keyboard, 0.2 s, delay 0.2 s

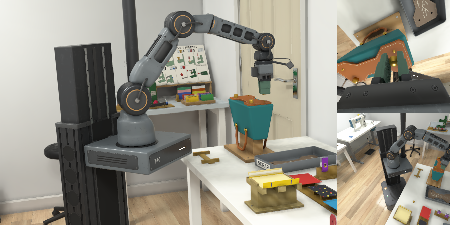R 356 275 1859, 0 100 -1, 0 -1 -100, 17. Base. Camera 543, -1 18 98, 100 6 0

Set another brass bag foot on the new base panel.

> f1 s1 x17
